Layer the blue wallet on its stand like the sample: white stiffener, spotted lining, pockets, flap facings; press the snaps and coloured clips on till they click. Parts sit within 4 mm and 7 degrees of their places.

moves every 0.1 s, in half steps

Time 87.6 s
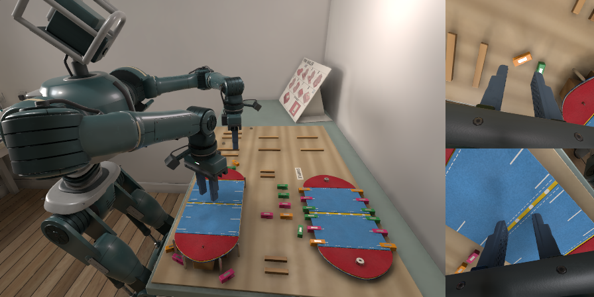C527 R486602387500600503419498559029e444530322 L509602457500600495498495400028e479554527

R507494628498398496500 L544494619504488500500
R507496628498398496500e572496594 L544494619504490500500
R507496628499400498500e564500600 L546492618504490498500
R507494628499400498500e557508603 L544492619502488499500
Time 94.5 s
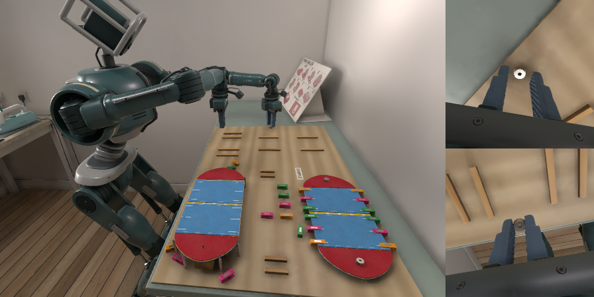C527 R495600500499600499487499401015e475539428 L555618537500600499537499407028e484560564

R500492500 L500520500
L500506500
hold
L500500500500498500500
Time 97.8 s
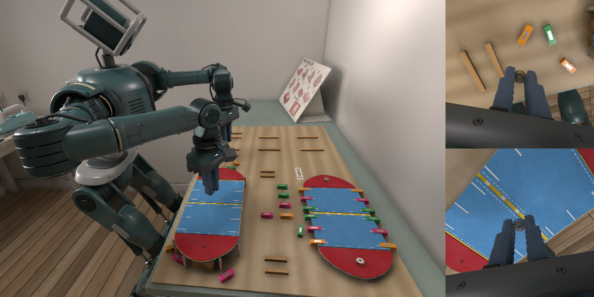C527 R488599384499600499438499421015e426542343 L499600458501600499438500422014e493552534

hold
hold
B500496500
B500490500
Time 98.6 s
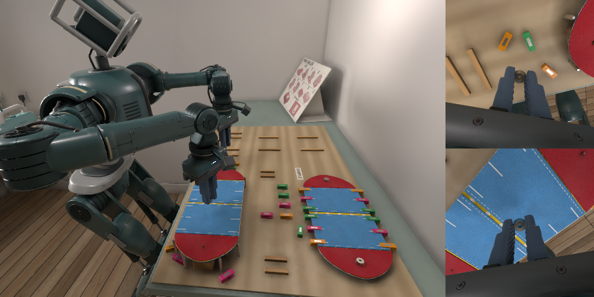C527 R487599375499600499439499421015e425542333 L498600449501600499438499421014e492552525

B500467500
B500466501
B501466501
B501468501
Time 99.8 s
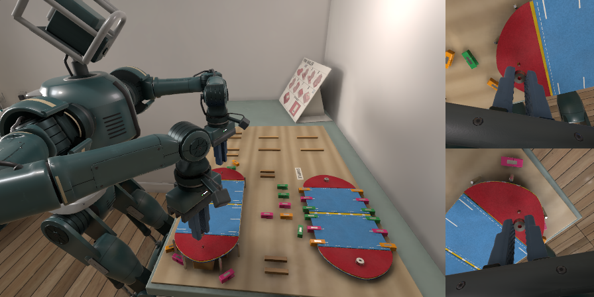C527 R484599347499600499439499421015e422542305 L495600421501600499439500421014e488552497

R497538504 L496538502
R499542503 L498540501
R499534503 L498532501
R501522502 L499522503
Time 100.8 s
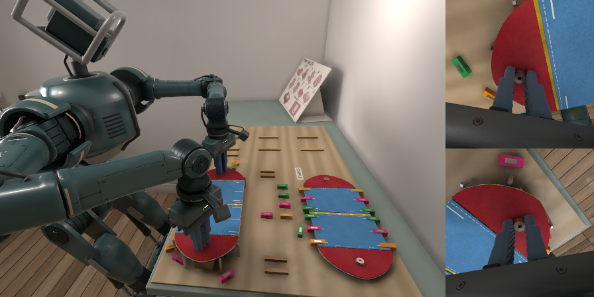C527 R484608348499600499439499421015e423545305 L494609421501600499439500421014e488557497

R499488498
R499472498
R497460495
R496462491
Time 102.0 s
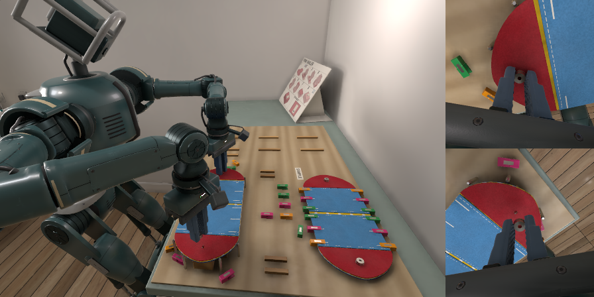C527 R483600346499600499439499421015e421543305 L494609421501600499439500421014e488557497

R505536511
R504540509
R503532505501500497500
R501522502e500502500
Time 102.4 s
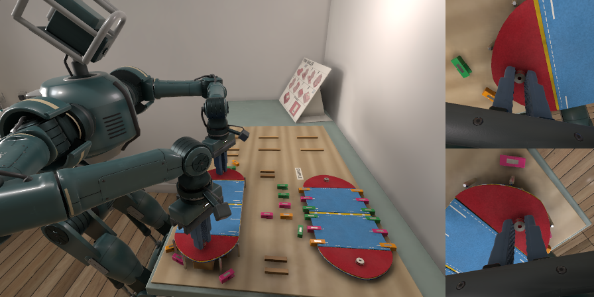C527 R484607348499600499439499421015e423545305 L494609421501600499439499421014e488557497

R498512501e504496503
hold
hold
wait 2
R500506500501500502510 L500500500500500500510
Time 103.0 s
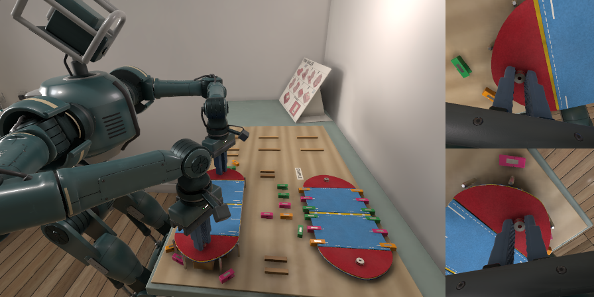C527 R484608348500600499439499421015e423544305 L494609421501600499439500421014e488557497

R500506500501500502506 L500500500500500500507
hold
hold
R500496500 L500498500
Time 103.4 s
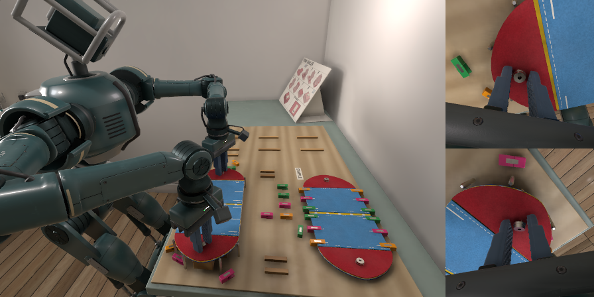C527 R484609348499600500439499421021e423545305 L494609421501600499439500421021e488557497

R500494500 L500496500
R500492500 L503492501
R500488500 L503488501
R502488499 L501490502
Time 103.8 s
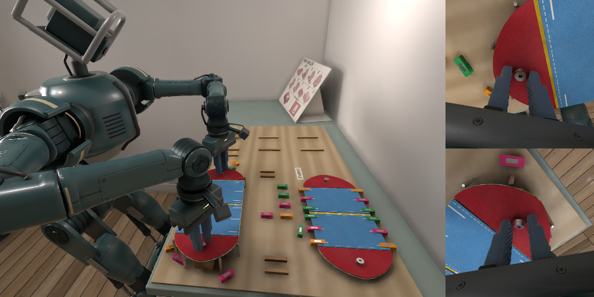C527 R484607348499600500439499421021e423544305 L495607422501600499439500421021e488556497

hold
L500500500
hold
hold
R500500500500500500479 L500500500500500500479
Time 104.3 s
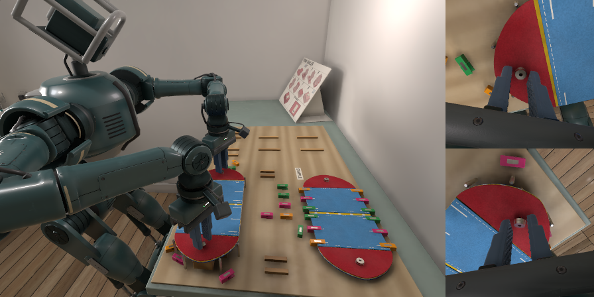C527 R484606348499600500439499421020e423544305 L494607422501600499439500421021e488556498

hold
hold
hold
hold
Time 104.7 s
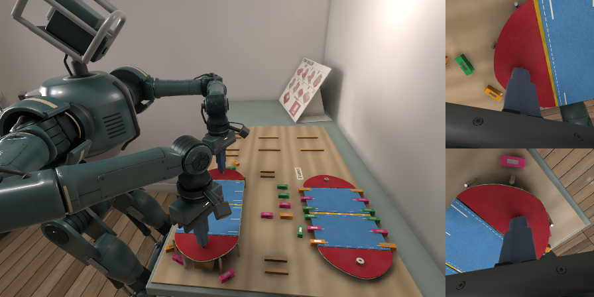C527 R484606348499600500439499421000e423544305 L494607422501600499439500421000e488556498

hold
hold
R500502500
R500508500 L500506500
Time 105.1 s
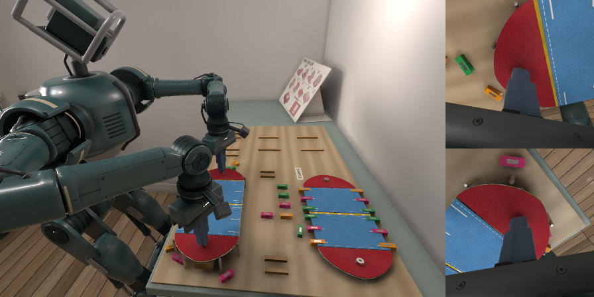C527 R484606348499600500439499421000e423544305 L494607422501600499439500421000e488556498

R498516501 L500516500501500502500
R496528500499500503500 L499526503503500501500
R495538498 L498536505503500501500
R493540499500500504500 L499546507504500503500
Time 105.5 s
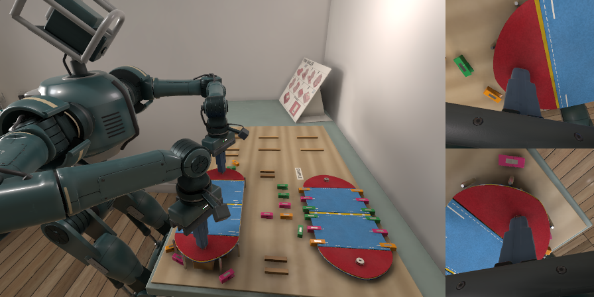C527 R484608348500600499439499421000e423545305 L494608422502600498439500421000e488556497

R492548497 L497550508
R492544497 L499548507
R505506497501500502500 L505504497501500502510
L505504497501500502505
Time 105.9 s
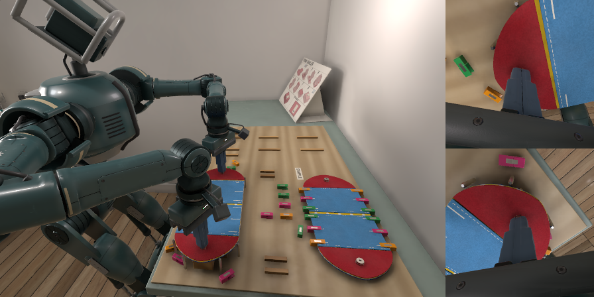C527 R484608348500600499439499421000e423545305 L495608421501600498439499421003e488556498

hold
hold
hold
R502506499500500500525 L501506502500500500525
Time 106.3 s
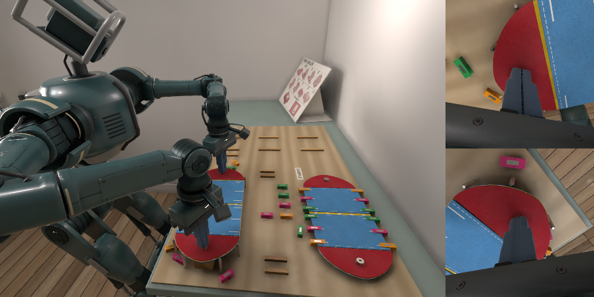C527 R484608348500600499439499421000e423545305 L495608421501600498439499421000e488557498

hold
hold
L498506496
hold
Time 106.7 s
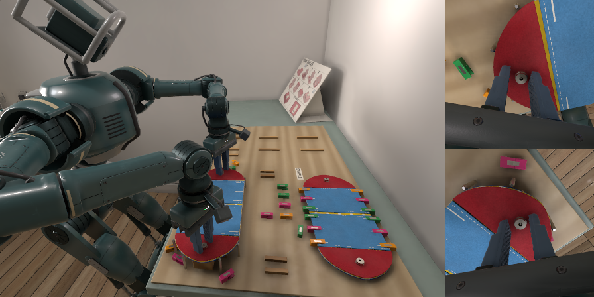C527 R484609348500600499439499421025e423545305 L495609421501600498439499421025e488557498

hold
R500500500
R500502500 L500502500503500501500
R499504498 L498504501
R499506498 L498506501501500502500
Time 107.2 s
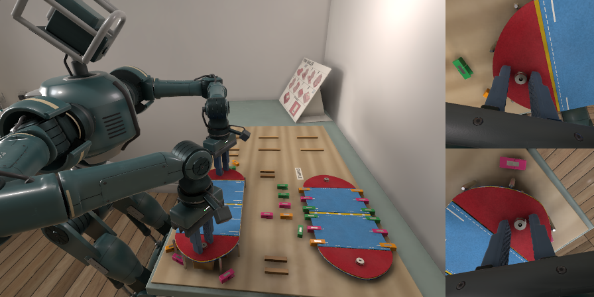C527 R484609347500600499439499421025e423545305 L495609421501600499439500421025e488557497

R500506500501500502500 L498506501
hold
L500502500
hold
hold
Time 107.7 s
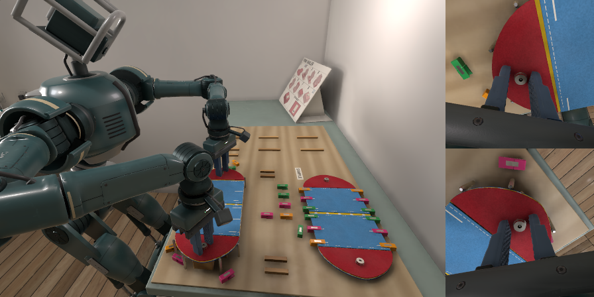C527 R484610347499600500439499421025e423545305 L495610422500600499439499421025e488557497

R500500500500500500475 L500500500500500500475
hold
hold
hold
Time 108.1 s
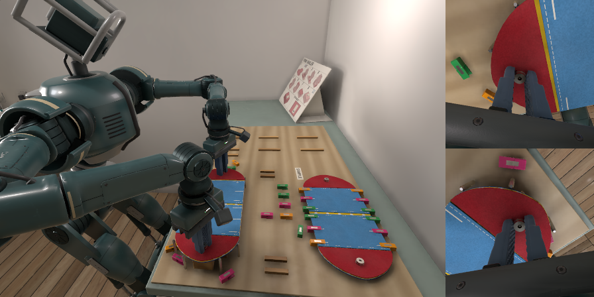C527 R484610348499600500439499421014e423545305 L495610421500600499439499421014e488557497

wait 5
R499498498
L500498500
R500496500 L501496502
R500496500 L501496502
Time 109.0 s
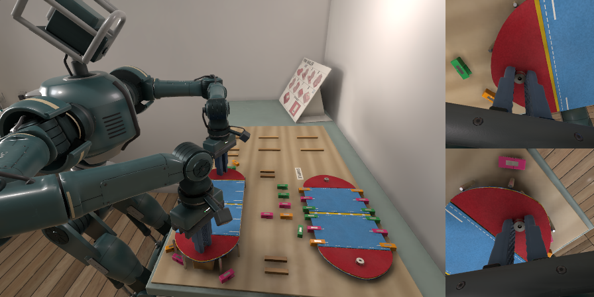C527 R484609347499600500439499421014e423545305 L495610421500600499439499421014e488557497

hold
hold
hold
R501502497 L500502500
R499504498 L500504500
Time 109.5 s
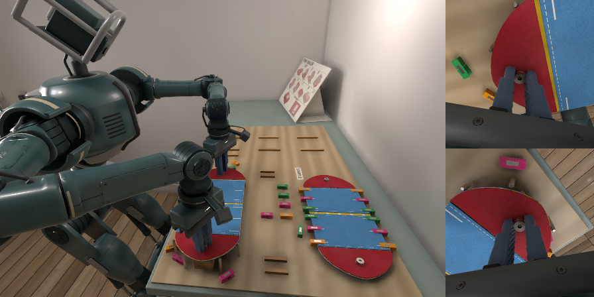C527 R484609347499600500439499421014e423545305 L495609421500600499439499421014e488557497

R499504498
hold
L501502502
hold
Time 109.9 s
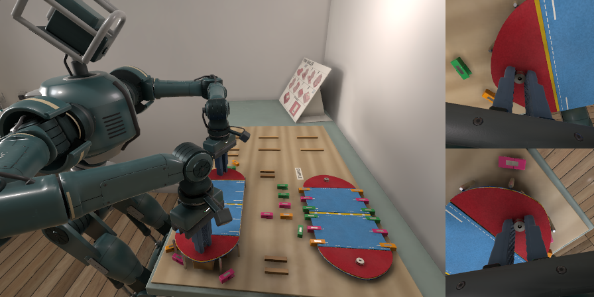C527 R484610347499600500439499421014e423545305 L495610421500600499439499421014e488557497

R500500500497500499512 L501502502500500500512
hold
R500500500500500500500
hold
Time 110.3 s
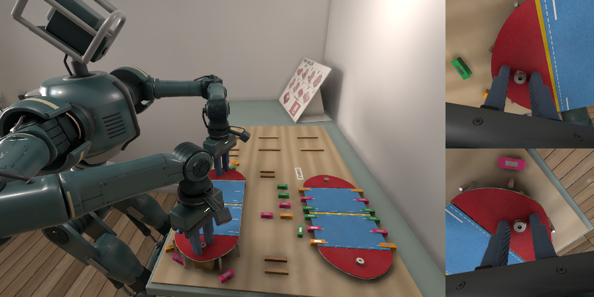C527 R484610347500600499439499421026e423545305 L495610422500600499439499421026e488557497

L500500500
R500498500 L500498500
R500494500 L500492500
R501476502 L500476500
R504460505500498500500 L500460500500496500500
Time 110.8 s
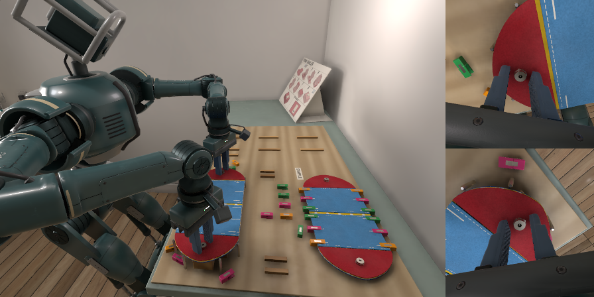C527 R484607347500600499439499421026e423545305 L495608422500600499439499421026e488556497

R523458520500494500500 L504458507500478500500
R547464537500488500500e553474527 L508464516501454502500
R571480559500480500500 L512480525501432502500
R586494572500474500500 L517494530500416500500
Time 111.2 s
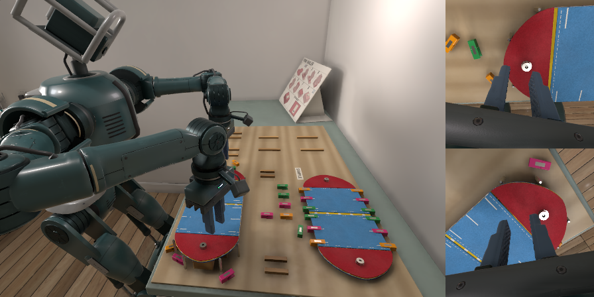C527 R491600353500600499444499417026e433540311 L496600424500600499460499409026e488552500

R594502579500472500500 L518500531500408500500
R596500578500474500500 L517502534500406500500
R594500579500474500500 L516502532500406500500
R595500581500472500500 L518500531500406500500
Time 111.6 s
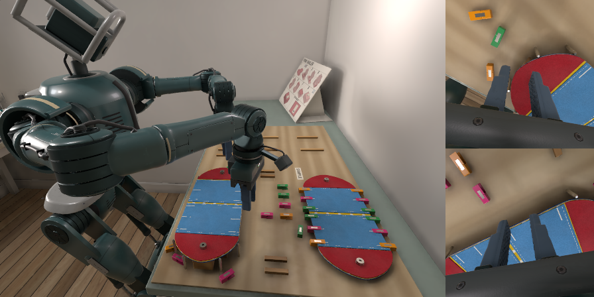C527 R514600372499600499464499407026e454540328 L500600432500600499535499406026e486553506

R594502579499472498500 L518500531498406501500
R590502574501474497500 L516500532498408501500
R570500557501480497500 L516500532501408502500
R546500535499486498500 L518500531501406502500
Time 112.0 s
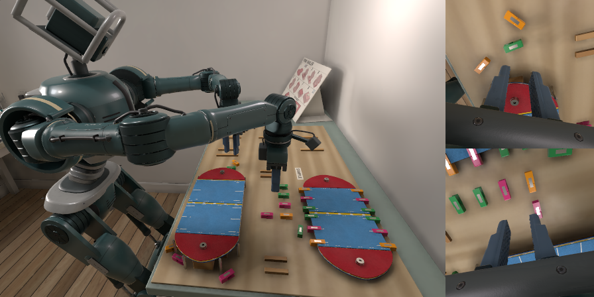C527 R532600388499600500482499402026e467543351 L504600439499600498587500452026e485553513

R526500516 L518500531500406500500
R512500507 L518500531500406500500
L516500532500408500500
L515500531500412500500
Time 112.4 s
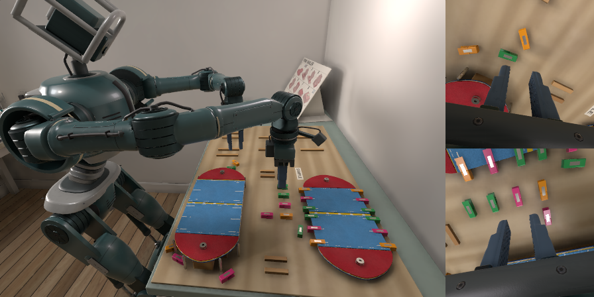C527 R536600391499600499485499401026e469544357 L508600446500600498598501520026e483554518

L512500525500432500500
L510500515501454502500
L506500508503474501500
L501500502502490499500
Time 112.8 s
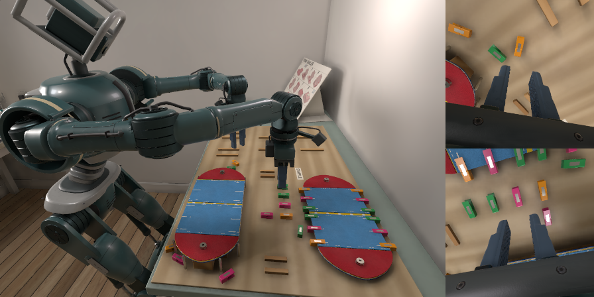C527 R536600390499600499485499401026e469544356 L510600450500600498583501555026e482554520

R500500500500498500500 L500500500
hold
hold
hold
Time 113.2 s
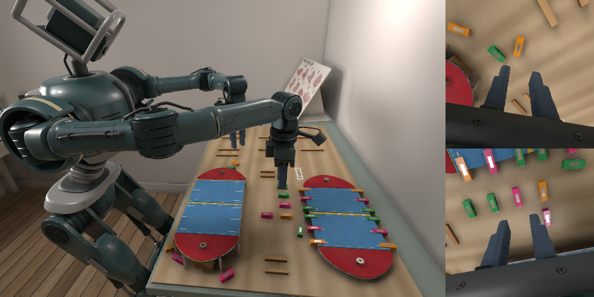C527 R536600390499600499486499401026e469544356 L510600450500600499583501556026e482554521

R500530500502500499497 L500530500500498500497
R500562500502498499500 L498560501
R500578500 L498576501501498502500e495530504
R500572500500498500500 L500574500e496528502
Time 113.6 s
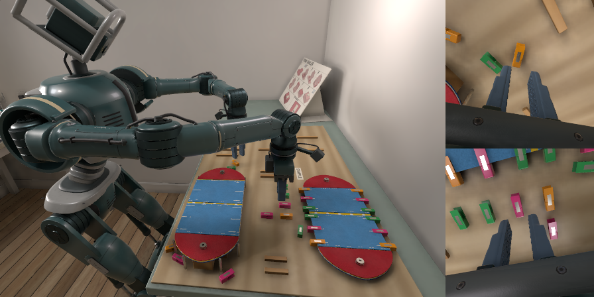C527 R536613390499600500487500401023e469549356 L510613450500600499582501557023e482558521

R500558500 L500560500e499520498
R500544500 L500542500e498516501
R500526500 L500524500
R500514500 L498516501
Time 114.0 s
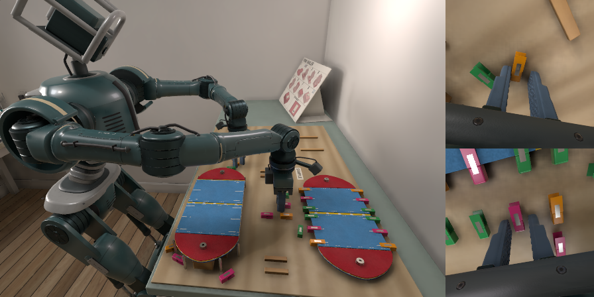C527 R536621390500600500487500401023e470554357 L510621450500600499582500557023e481562521

R500508500
hold
hold
R500508500498500501477 L500508500498500501477
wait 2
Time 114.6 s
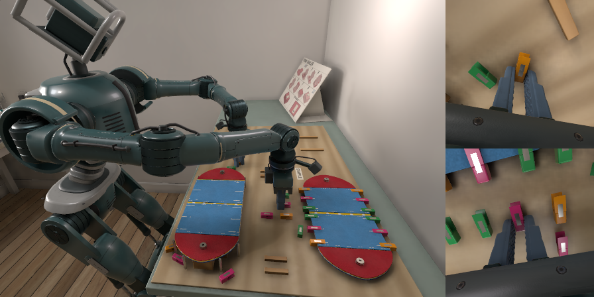C527 R536621391500600500487500401012e470554357 L510621450501600498582500557011e481562521

hold
hold
hold
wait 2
R500490496500504500500 L499492498
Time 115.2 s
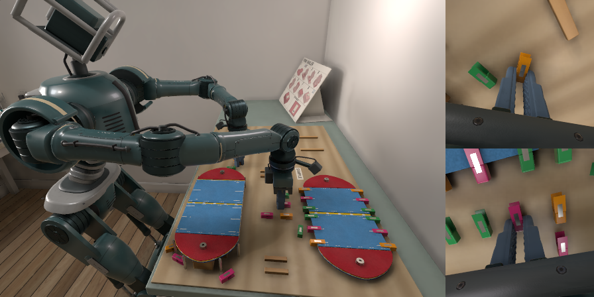C527 R536621391500600500487500401011e470554357 L510621450501600498582500557011e481562521

R499472498500512500500 L499472498500502500500
R494460505500536500500e499470494 L495448494499510498500e501486502
R488462508500564500500 L481438485500524500500e505472496
R487474504500584500500 L464452467500550500500
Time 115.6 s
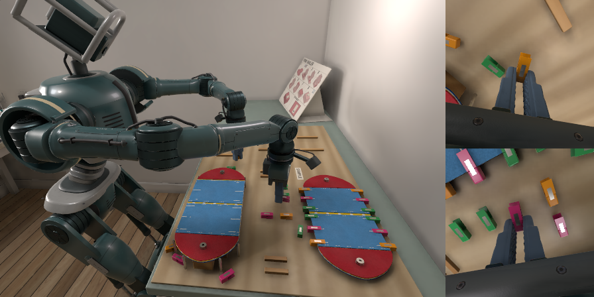C527 R535615391500600500468500405011e469549355 L509613449501600498585500553011e482558521

R484482503501594502500 L448470448500576500500
R483484506502600499500 L440480440502588499500
R483482506500600500500 L434482439502590499500
R482484504500600500500 L434484439500590500500
